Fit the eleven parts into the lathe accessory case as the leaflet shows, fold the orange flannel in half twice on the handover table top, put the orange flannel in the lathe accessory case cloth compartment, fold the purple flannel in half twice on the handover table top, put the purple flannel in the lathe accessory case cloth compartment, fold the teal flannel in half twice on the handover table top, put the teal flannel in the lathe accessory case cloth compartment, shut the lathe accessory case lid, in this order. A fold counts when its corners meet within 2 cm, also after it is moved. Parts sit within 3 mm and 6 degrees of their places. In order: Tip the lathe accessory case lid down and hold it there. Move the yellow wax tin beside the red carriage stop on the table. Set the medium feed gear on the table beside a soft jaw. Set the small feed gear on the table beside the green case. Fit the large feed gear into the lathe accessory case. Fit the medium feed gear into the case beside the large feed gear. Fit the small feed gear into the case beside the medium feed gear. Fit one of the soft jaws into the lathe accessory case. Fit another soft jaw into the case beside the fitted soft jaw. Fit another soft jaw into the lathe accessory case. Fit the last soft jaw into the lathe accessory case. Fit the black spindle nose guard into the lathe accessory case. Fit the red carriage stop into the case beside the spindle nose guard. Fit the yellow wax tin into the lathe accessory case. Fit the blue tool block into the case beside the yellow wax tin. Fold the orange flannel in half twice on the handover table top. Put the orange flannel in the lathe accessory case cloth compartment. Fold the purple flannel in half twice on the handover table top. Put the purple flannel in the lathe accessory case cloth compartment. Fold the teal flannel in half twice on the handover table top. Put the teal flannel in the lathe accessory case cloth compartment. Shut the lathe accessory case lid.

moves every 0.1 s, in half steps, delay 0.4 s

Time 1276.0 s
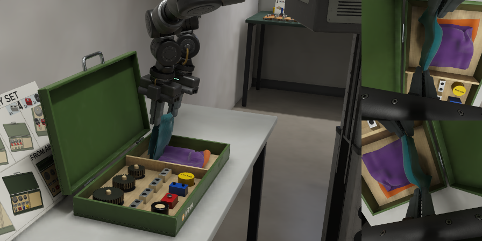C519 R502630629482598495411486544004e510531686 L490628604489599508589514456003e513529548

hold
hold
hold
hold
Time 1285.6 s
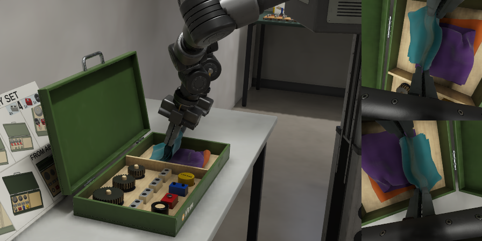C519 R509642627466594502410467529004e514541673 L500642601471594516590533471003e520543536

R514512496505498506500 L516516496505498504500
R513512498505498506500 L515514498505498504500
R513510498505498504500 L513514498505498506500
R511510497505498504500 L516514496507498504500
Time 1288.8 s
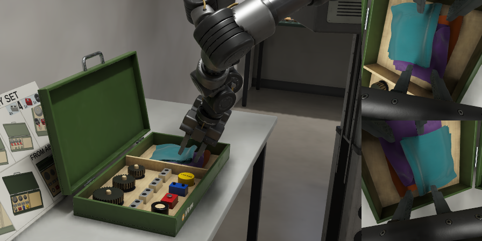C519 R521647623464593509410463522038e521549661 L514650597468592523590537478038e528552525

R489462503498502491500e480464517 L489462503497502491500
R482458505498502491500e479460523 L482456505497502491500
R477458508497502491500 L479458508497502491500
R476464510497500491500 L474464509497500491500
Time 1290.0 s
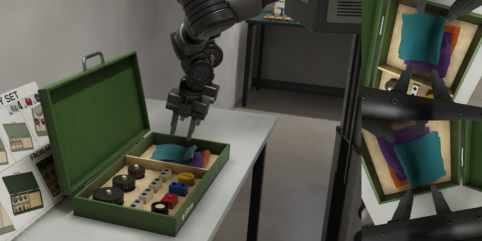C519 R516633625480598505405479525038e513536672 L508635599484597519595521475038e519538531

R514482552 L476508510487530500500e483484545
R512480551496502499500 L474508509487532502500
R513480548496502499500 L477508508487532502500
R513480548494502498500 L477508506485532502500
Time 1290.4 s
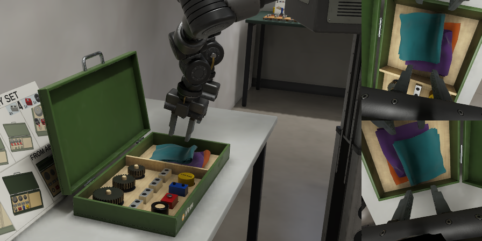C519 R517632629480598504406480526038e512536675 L507636599485597517592520466038e519537533

R515482548494502498500 L476508505485530502500
R514482550 L475510507487530502496
R513482550496502499500e501484554 L477510508487532500500
R513482550496502499500e502482557 L477508508487532500500
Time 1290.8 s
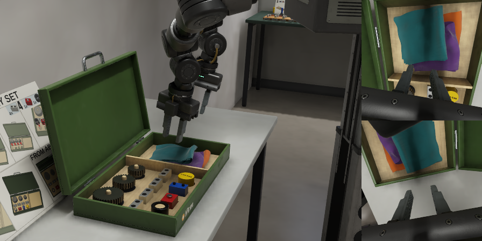C519 R519628639480598500406481528038e510533687 L502638601487599511582516445035e515534541

R513482550496504499500e503482561 L476508505485532502500
R515482548496502499500 L475508507487530502500
R513482550494502498500 L475508507487530502500
R513482550494502498500 L475508507487532502496e502510542
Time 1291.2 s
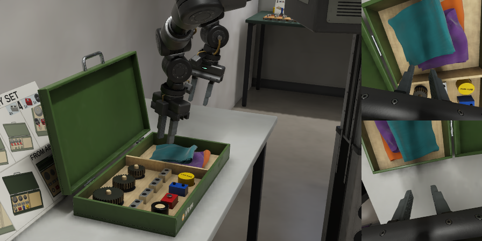C519 R522624649481598497406483530038e510531699 L497640602489599504567510426031e514533550

R513482550494502498500 L477510506485532502500e506518535
R512486537 L481514507487530500495e507520533
R507492519 L482518503487528500500e507520533
L482520503491522502500e509522528
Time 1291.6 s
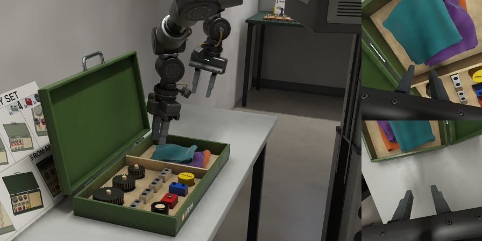C519 R524621658482598495406484531038e512528712 L492641603488599498552505415031e513532560

L485524502495512503500e511530520
L489528503
L491530503500500500500
L493532504
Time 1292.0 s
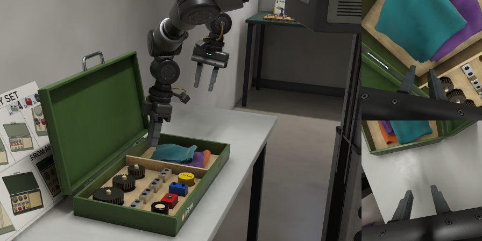C519 R526618666482598492407486533038e514526722 L487644605486598490529495405026e514536567

L494534505e515536513
L496530501e515536506
L498516499
hold
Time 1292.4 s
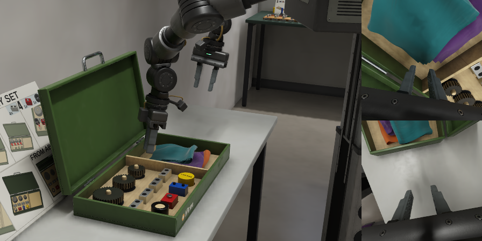C519 R526618666483598492407486533038e514526722 L485650605485598490527494404026e517541571

hold
hold
L501498498499490502500
L501500496499478504503
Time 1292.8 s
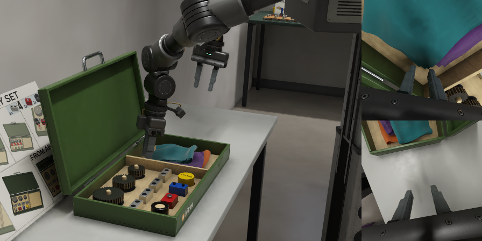C519 R526618666483598492406486533038e514526722 L484655606485598490527494404026e519547573

L503500497499472504500
L503500497499472502500
L501498496499472504500
L503500497499476504500
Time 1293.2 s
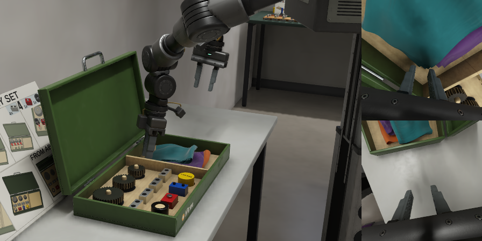C519 R526618666483598492407486533038e514526722 L484655606485598489531494405026e519547573

L502506499499484502500
L501510498500494500495
L500512500
L498510501
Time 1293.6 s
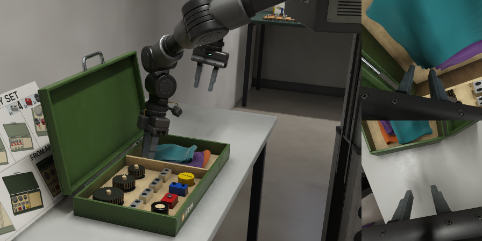C519 R526618666483598492407486533038e514526722 L485655605485598485549494413029e520549574

L497508503498500499500
L499508502
L501508502500500500500
L500508500
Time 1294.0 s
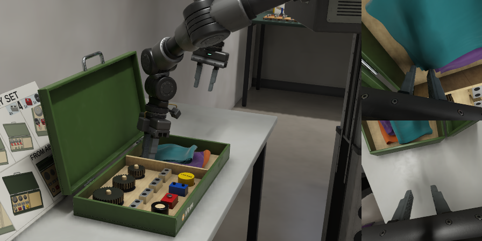C519 R526618666483598492407486533038e514526722 L485657605485598484553495415024e521551575

L500506500
L501506498
L501506498
hold
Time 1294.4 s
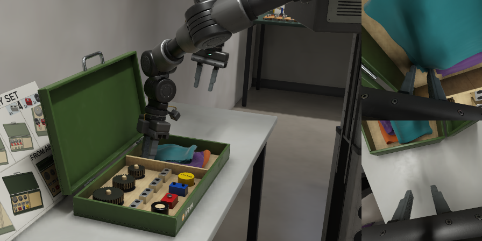C519 R526618666483598492407486533038e514526722 L484658605485598484553494416024e522552578

hold
L500506500498500499495
L499506502
hold
L499506502501500498496
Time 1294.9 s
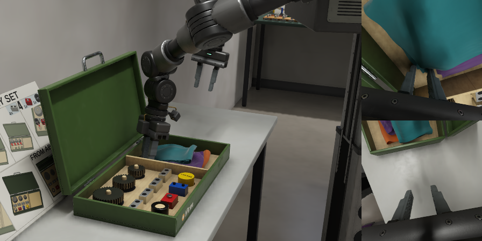C519 R526618666482598492407486533038e514526722 L484659605485598484553494416024e523553578

L499506502499500498500
L499506502
L499506502498500499500
L499506502498500499496
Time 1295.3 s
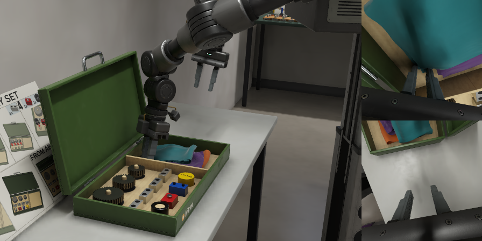C519 R526618666482598492407486533038e514526722 L484659606485598483553493416015e523553579

L499506504
L499506504497500497500
hold
hold
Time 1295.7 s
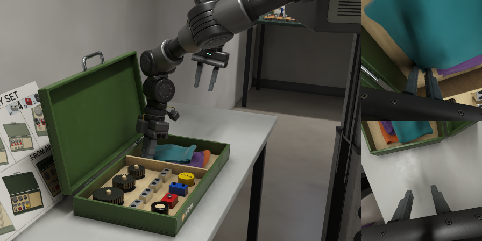C519 R527618666482598492407486533038e514526722 L484659606486597482553492416011e524553582

L500506500
hold
hold
L500500500
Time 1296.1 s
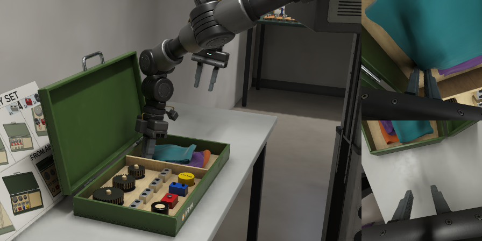C519 R527618666482598492407486533038e514526722 L484659606488597480553490416011e525554586

L500496500
L500492500
L500486500
L500480500
L501476498500500500505
L503480497501504502500
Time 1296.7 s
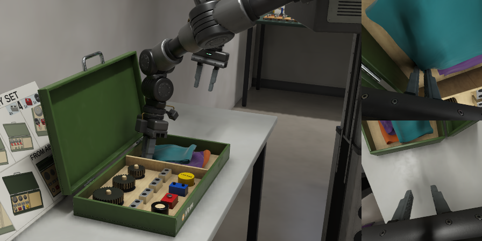C519 R526618666483598492407486533038e514526722 L484658606488597480553490416011e525553585

L506484495505508504508
L508484494509510505500
L510484495509512505504
L510484495509512505500
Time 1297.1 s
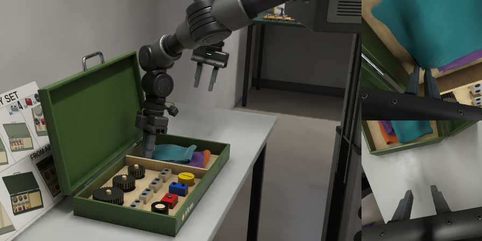C519 R526618666483598492407486533038e514526722 L484655606488597481553490416011e523551582

L507486496510510503500
L507490498506506502500
hold
L500500500
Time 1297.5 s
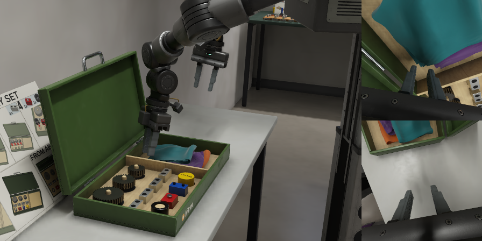C519 R526618666483598492406486533038e514526722 L485652605483598486548495412023e519547571

hold
R497502497500500500494 L500500500502498501497
R480510477 L499502502506490500500
R461518455499500502488 L497504503508482500500
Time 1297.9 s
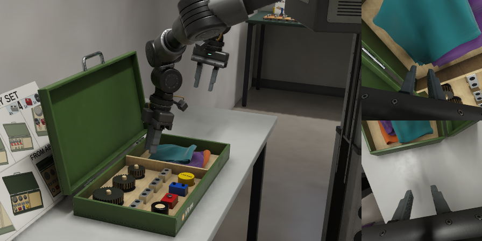C519 R526618666483598492407486533038e514526722 L487649605481598491543500410023e518545565

R450522444 L496506505510478501497
R449524441501500502494 L494506505512478501494
R448522443 L494506505514478502500
R452522444499500502494 L496504507514476502497
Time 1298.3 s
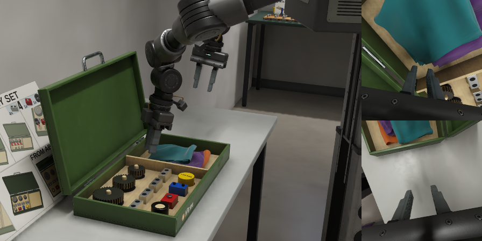C519 R525618664482598492406486533038e514526721 L486649605481598492546502411020e518546564

R451522446499500504500e494514450 L498502508513476500500
R453524449499500504496e494512448 L496504507513478500500
R457528454 L494504507512478501500
R463532462499500502500 L494506507512476501497
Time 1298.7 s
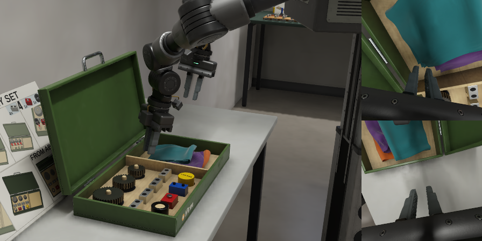C519 R514623652481598493407485532020e512530711 L485651606481598497559509420014e518548561

R471536471 L496504507512476501500
R475536478499500502497 L496504505512478501500
R477538481 L496504507512478501500
R477540481500500500495 L496504507512476501494
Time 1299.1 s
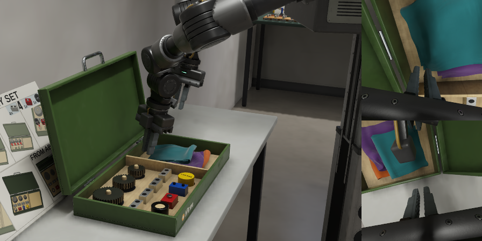C519 R505628642480598493407483533010e511533701 L484652608481598503571516431011e520550558

R477540481 L494504507512476501500e505508489
R480536484 L494504505513480500500
R486522490 L497502503508486500500
hold
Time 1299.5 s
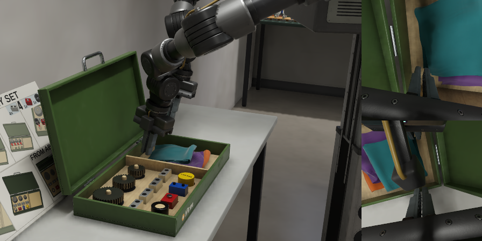C519 R500635637479598492407483532004e512538696 L483652609479598507580521444006e521553555

hold
hold
hold
R498508499 L500502500507496498500
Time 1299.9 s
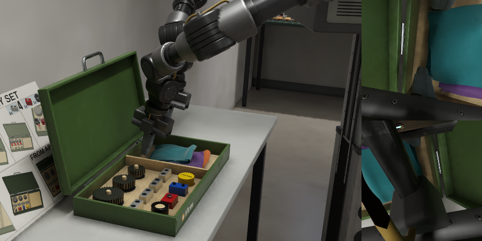C519 R495643633480598493407483532000e513542691 L482653610477597512588526460000e522555553

R497518497501502498500 L500504500513490498500
R495524496503502497500 L501506498518488497500
R495520494504500495500 L502506499518488495500
R495520494 L501506498518486495500
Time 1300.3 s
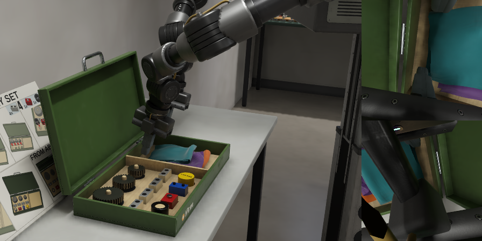C519 R495643633479598492407483532000e513543691 L482653610477597512588526460000e522555553

R495520496501500496500 L501508498516486496500
R496520499 L500512500
R498516499e501504488 L502514501504498499500
R500514500 L500512500
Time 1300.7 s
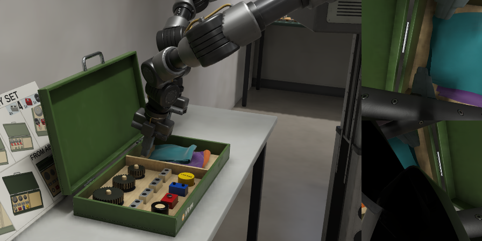C519 R494647633482598494407484533000e514545688 L483654610478595521591527470000e524557548

R500510500 L501512498
R502510501 L500508500
R502508501 L502508501
hold
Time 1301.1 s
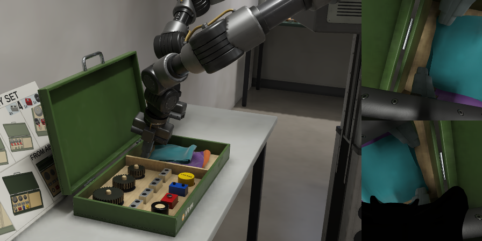C519 R493651632483598495407486533000e515547685 L482656610479594527593528478000e526560546

R500502500
hold
hold
hold
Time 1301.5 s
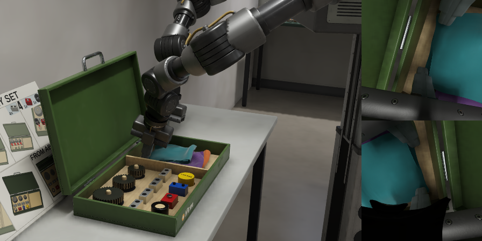C519 R493653632483598495407486533000e516548685 L482658610479594527593528478000e526561546

R500504500
R500508500
R501510502
R501508504
R500508506
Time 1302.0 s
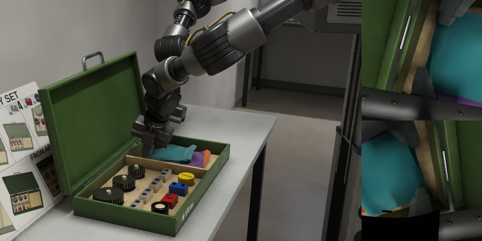C519 R493654632483598495407486533000e516548684 L482658610478594527593528478000e526561546

R502508507
R502506507
R504506507
R502504507
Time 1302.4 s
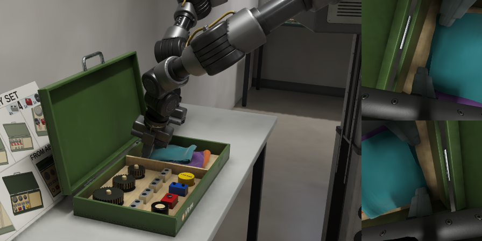C519 R494655633483598495407486533000e516549684 L482658610478594527593528478000e526561546

R502504507
hold
hold
R500500500
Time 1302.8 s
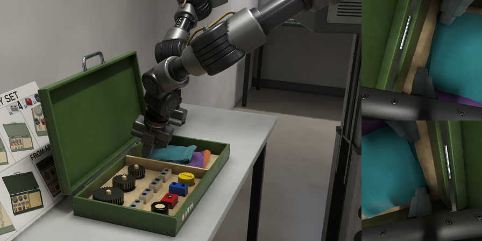C519 R494657634483598495407486533000e516550685 L482658610478594527593528478000e526561546

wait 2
R499502502
R501504504
R503506505
R501506504
R501506502
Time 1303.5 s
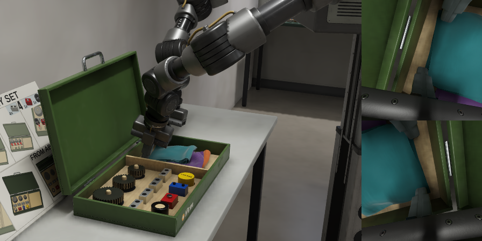C519 R494657635483598495407486533000e517551686 L482658610478594527593528478000e526561546

R499504502
R499502502
hold
hold
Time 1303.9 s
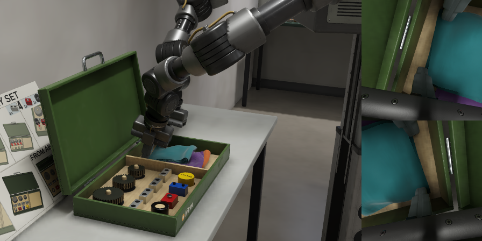C519 R495658636483598495407486533000e517551687 L482658610478594527593528478000e526561546

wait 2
R500496500
R500492500
R500490500
R500488500
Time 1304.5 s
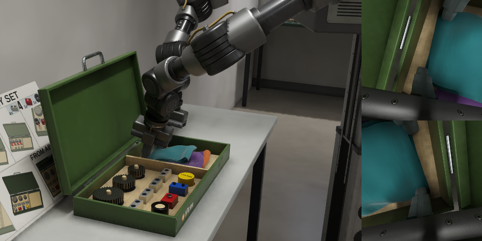C519 R495659636483598495407486533000e517552687 L482658610478594527593528478000e526561546

R500484500
R499478498
R499474496
R497470495
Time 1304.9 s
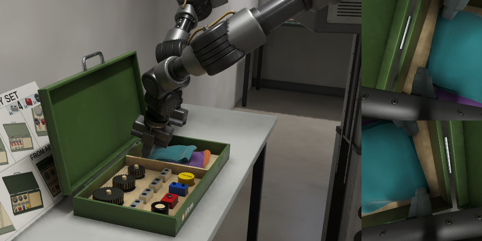C519 R495657636483598495407486533000e517551688 L482658610478594527593528478000e526561546

R499466498
R499464498
R500464500e489472503
R498466499
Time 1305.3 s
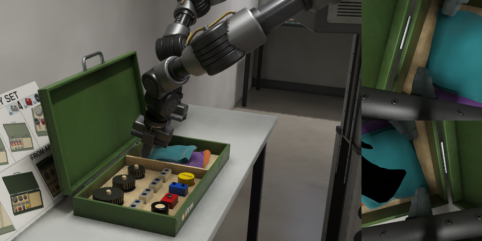C519 R494653635483598495407486533000e515548688 L482658610478594527593528478000e526561546

R500480500
hold
hold
hold
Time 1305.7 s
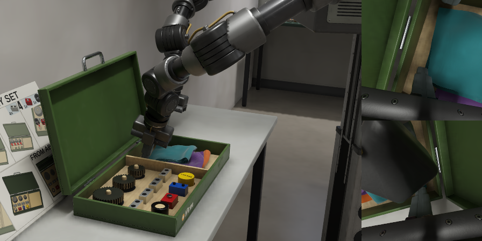C519 R494645635483598495407486533000e514544690 L482658610478594527593528478000e526561546

R504482501 L500500500
R509464505 L500494500
R512454510 L500490500
R516458515500500500510 L500488500
R528462527500500500507 L500486500
